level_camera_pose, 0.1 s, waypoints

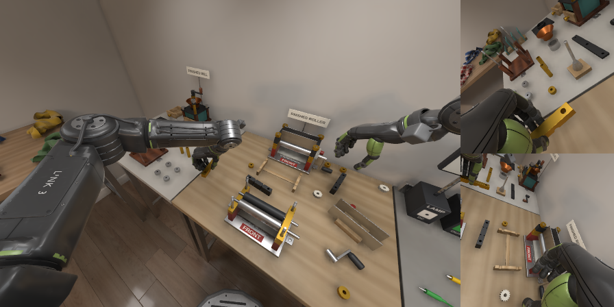R 337 317 324, 0 100 0, -43 0 90, 39, tips 15 20 125, 21 74 125, 4 74 125, -13 75 122, -28 77 109. L -82 452 428, 2 100 1, 84 -1 -54, 13, tips 15 -33 124, 21 -62 125, 4 -60 125, -13 -57 122, -28 -57 109. Base. Camera 551, 0 67 74, 100 0 0
R584579331500600500457500590039t500500500i500500500m500500500r500500500l500500500 L480613357502600501584499446013t500500500i500500500m500500500r500500500l500500500 B500500500

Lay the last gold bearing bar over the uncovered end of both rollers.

R584579331500600500457500590040l499500501 L488605347502600501584499446001t500483494i499510497m500504499r501503499 B500500501
